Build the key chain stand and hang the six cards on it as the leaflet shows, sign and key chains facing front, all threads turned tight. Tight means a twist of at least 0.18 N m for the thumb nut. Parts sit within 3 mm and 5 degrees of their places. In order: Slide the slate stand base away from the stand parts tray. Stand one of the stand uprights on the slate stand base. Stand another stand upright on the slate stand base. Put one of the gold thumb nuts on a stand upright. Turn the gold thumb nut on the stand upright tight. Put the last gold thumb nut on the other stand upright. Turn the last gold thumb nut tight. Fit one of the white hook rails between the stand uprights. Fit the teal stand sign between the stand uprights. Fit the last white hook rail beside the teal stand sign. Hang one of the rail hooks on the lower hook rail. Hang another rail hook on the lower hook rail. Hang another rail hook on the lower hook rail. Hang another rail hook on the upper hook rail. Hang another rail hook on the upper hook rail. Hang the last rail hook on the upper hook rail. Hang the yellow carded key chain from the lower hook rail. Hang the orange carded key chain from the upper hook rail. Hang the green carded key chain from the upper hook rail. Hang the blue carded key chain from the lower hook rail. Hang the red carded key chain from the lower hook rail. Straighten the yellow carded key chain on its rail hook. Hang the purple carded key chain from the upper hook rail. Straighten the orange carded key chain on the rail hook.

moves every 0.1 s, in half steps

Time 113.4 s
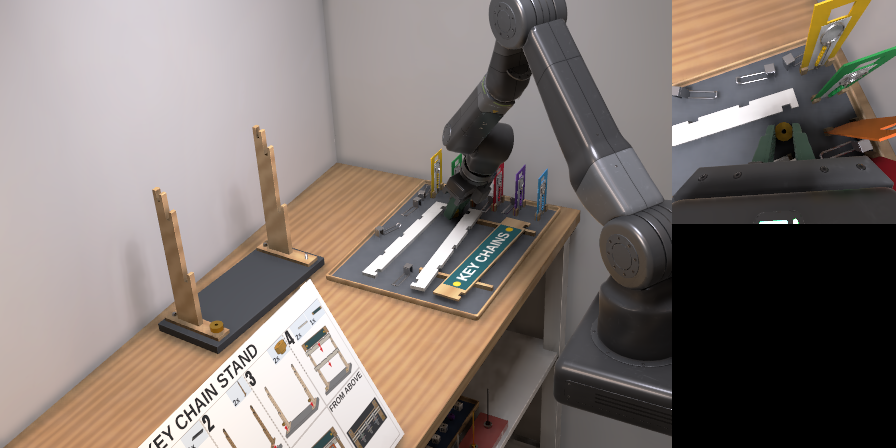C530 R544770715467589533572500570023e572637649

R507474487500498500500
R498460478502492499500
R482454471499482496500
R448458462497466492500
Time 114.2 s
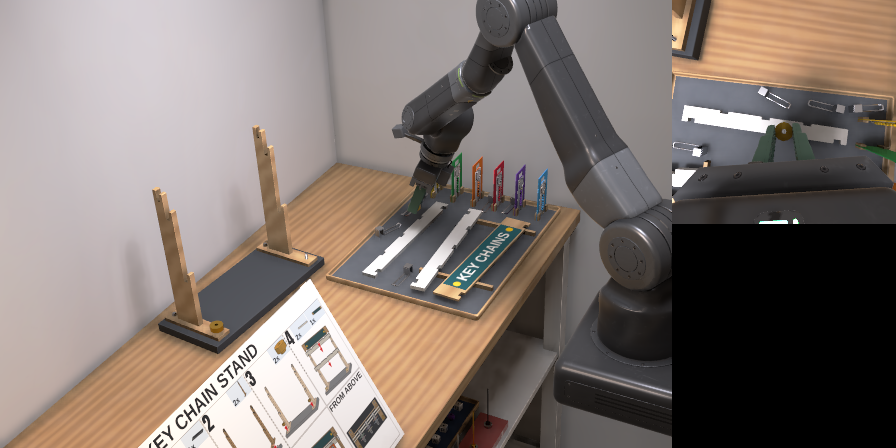C530 R520757701467594512528497596023e566631638

R398480438495436494500
R400484434495436497500
R402488437494436499500
R404492443494436505500
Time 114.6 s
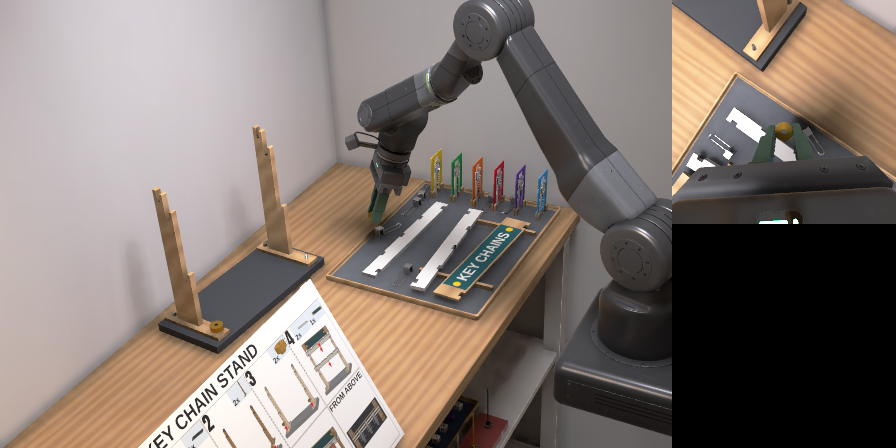C530 R498754688469595493481501598023e556635634

R409496452492438509500
R412500460493438511500
R412502462493438513500
R413504464493440513500
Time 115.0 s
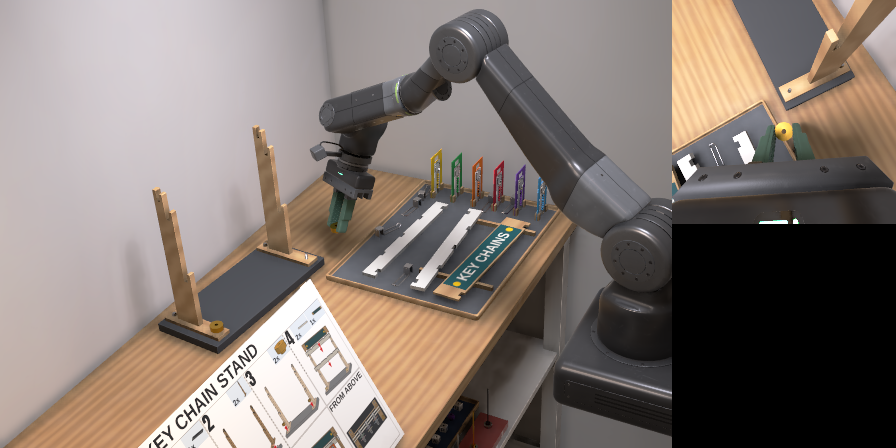C530 R482754680469592476444503582023e546644635

R420506466493442513500
R435512469496454511500
R452520471496468508500
R473522478498484504500
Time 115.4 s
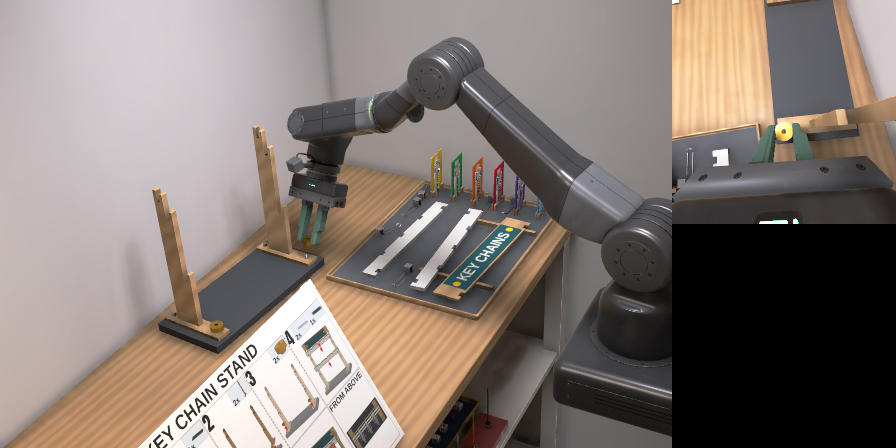C530 R466758673474588461418501557023e537656637

R487518487
R496508495
hold
hold
hold
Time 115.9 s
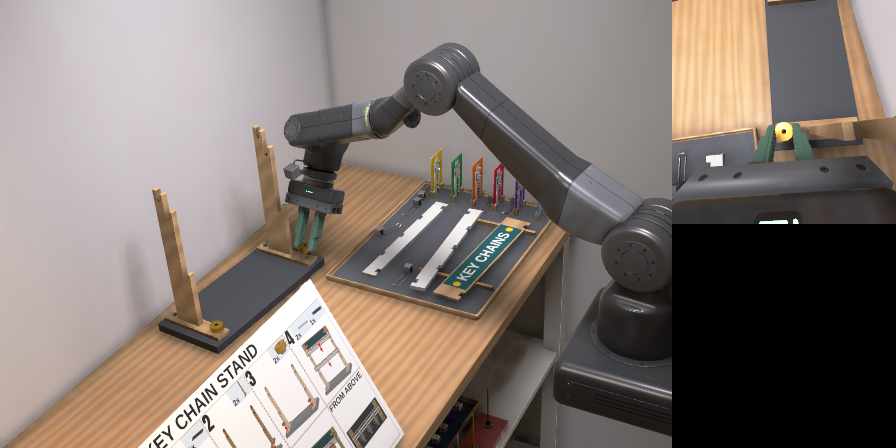C530 R465760672474588461418500557023e535658637

hold
hold
R503498500
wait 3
R503502500
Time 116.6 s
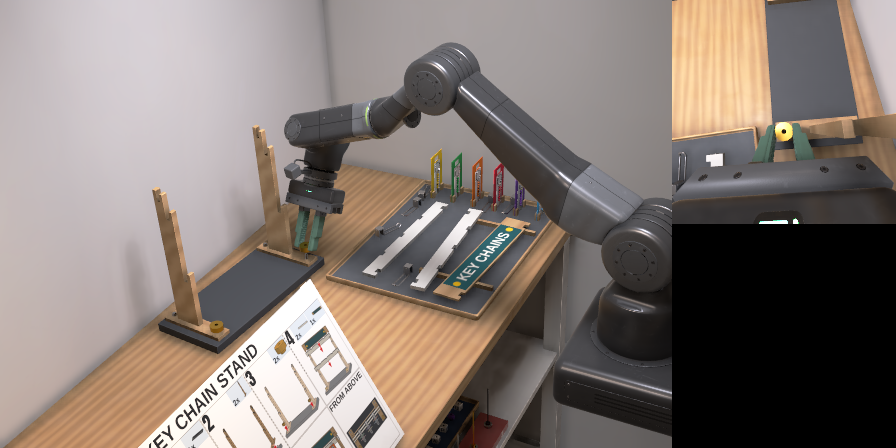C530 R465760673474588461418500557023e535658637

R501506502
R501508502
R501510502
R503510500
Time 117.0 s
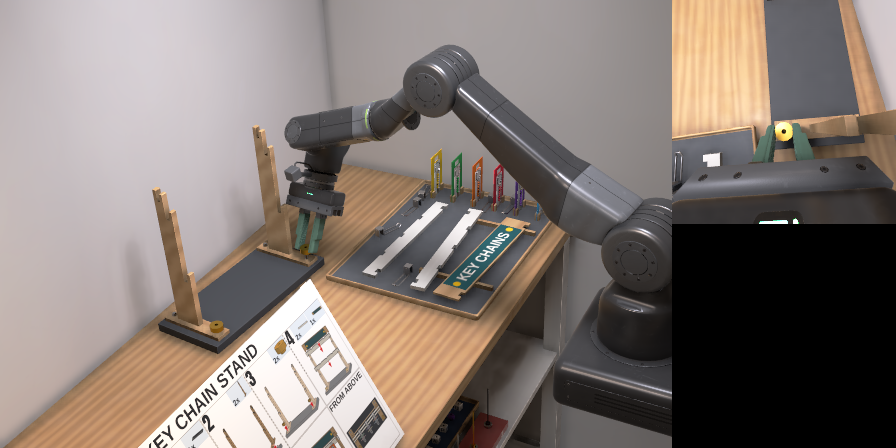C530 R465762673474588461418500557023e534660637

R502508499
R502508499
R503510500
R504502499
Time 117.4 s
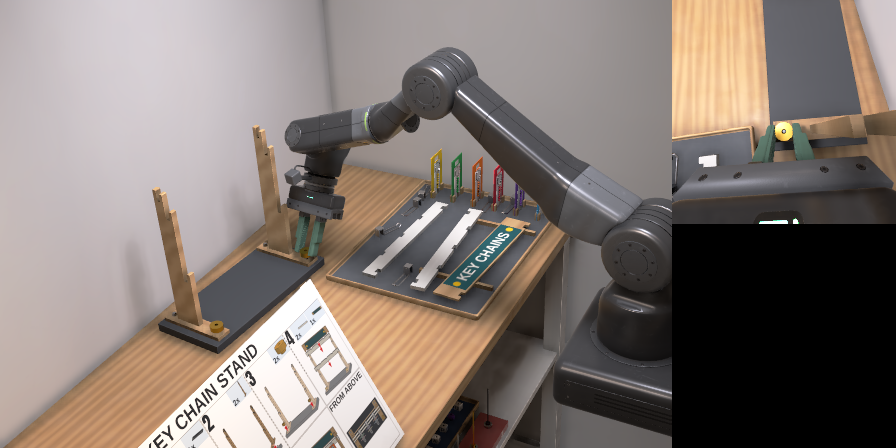C530 R465764673473588461418500557023e534661638

R504500499500500500500
hold
hold
R503500500500520500500
R503500500500544500500
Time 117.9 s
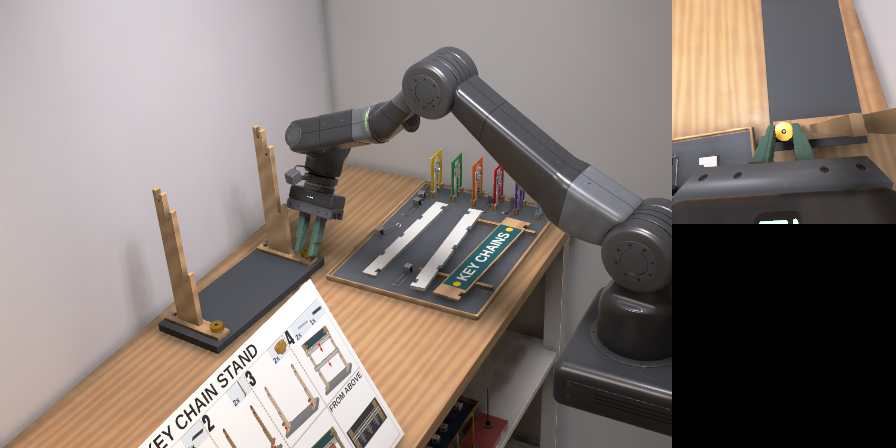C530 R465764673471588462421500561023e535659637

R503500500500574500500
R503500500500596500500
R503500500499608498500
R504500502499606498500
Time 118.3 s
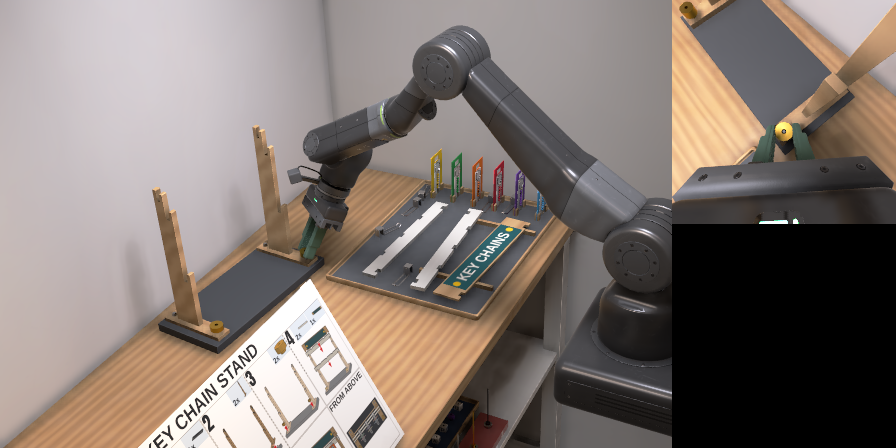C530 R465764673454588487473500596023e538648631

R504500502499592498500
R504500502499576498500
R506500501500564500500
R504498499500554500500
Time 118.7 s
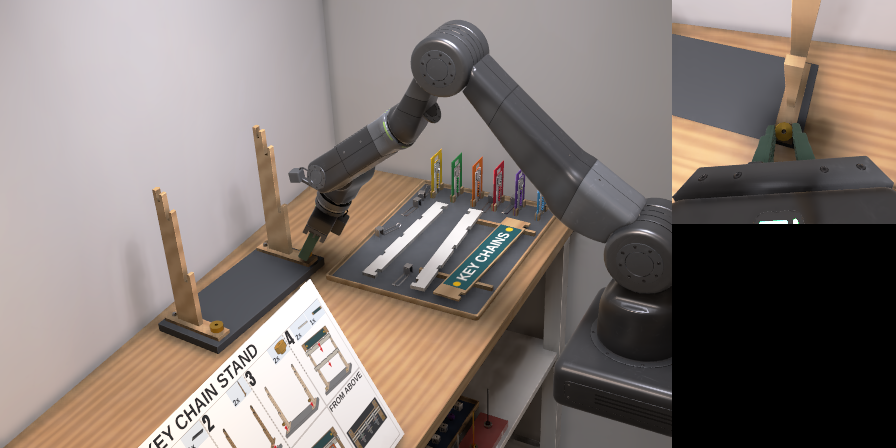C530 R465764674455588515531500595023e537643621

R504498499498546501500
R504498499498540501500
R504498499498538501500
R504498499498538501500
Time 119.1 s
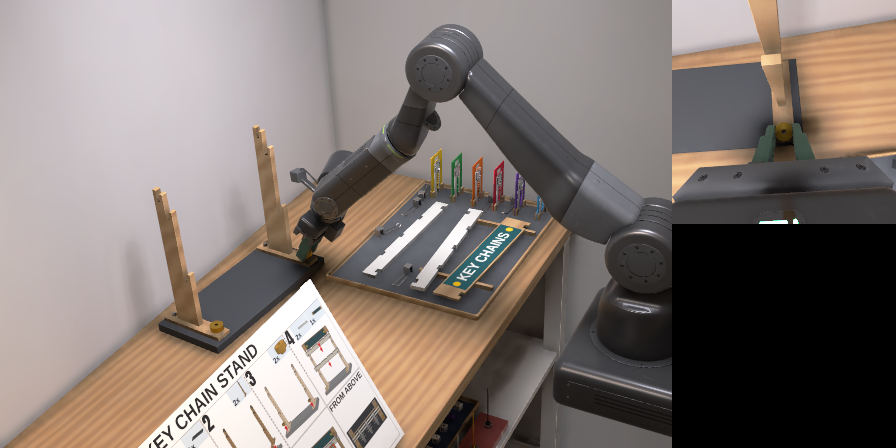C530 R465764674462588528559500581023e534643617

R503498500498544501500
R504498499498552501500
R504498499498566501500
R504498499498586501500
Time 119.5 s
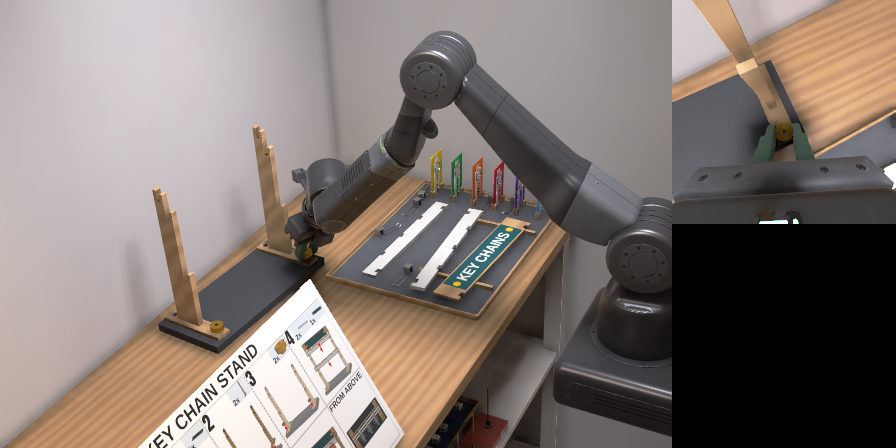C530 R465764674472588539581500559023e531645614

R506498501498600501500
R506498501498604501500
R504498499500604503500
R503498500501598502500
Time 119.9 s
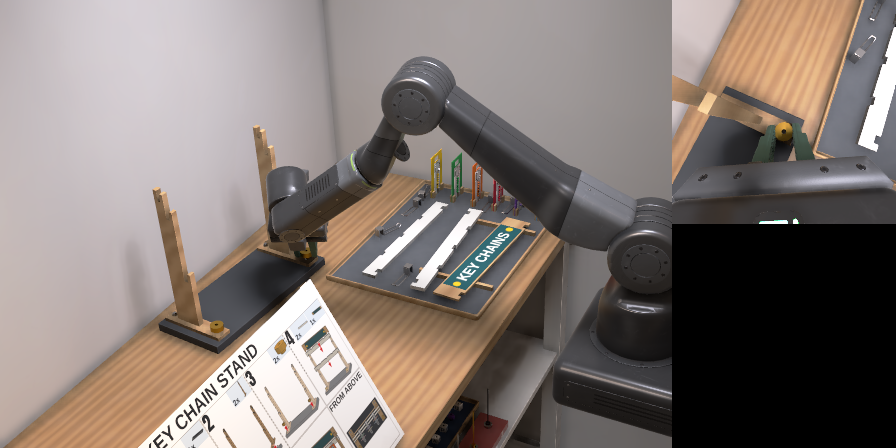C530 R466764674510588546598500480023e523655611

R503498500501584502500
R501498502501562502500
R501498502501540502510
R501498502501520502500
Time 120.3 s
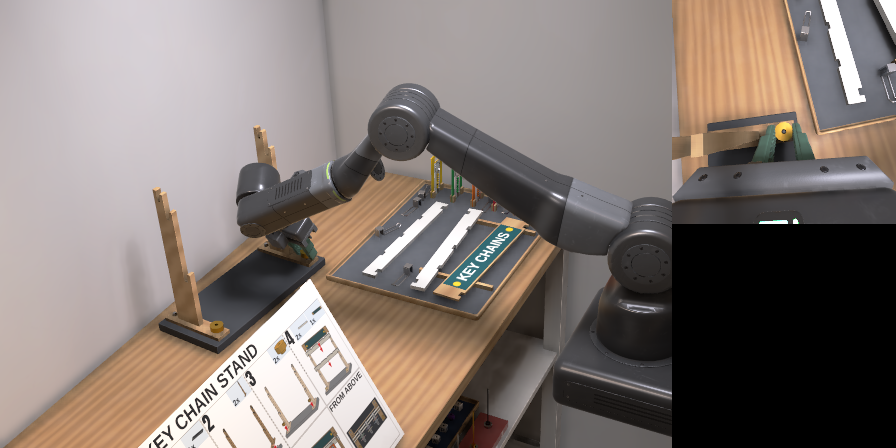C530 R466764674530588536577500437023e518666612

R501498502501498502500
R501498502498474501500
R500498500497450502500
R500498500497428502500
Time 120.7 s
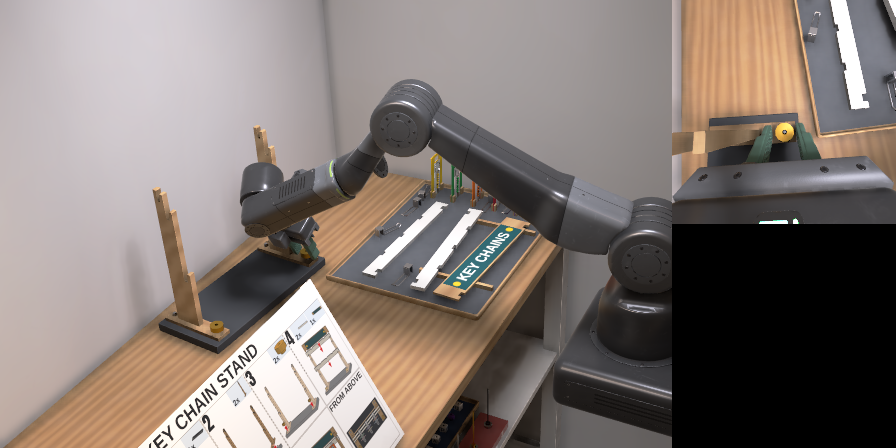C530 R466764674524589540586500449033e519662612

R500498500494408502500
R500498500494396502500
R500498500494394502500
R502498499494400499500
